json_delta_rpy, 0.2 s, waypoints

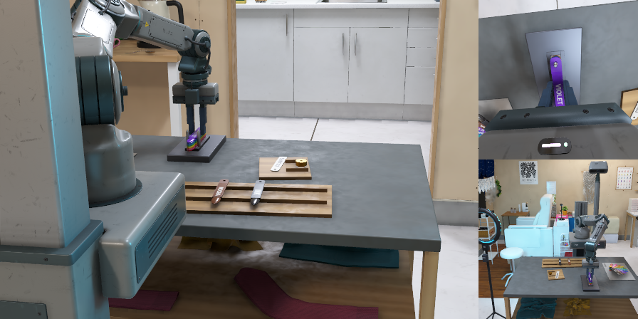R 729 -13 58, 0 0 -100, -2 -100 0, 19. Base. Camera -912 -427 508, 94 17 -30, 18 -98 -2

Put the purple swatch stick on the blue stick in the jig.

{"arm": {"position": {"x": 0.1, "y": 0.1, "z": -0.1}, "grip": 0.28}}
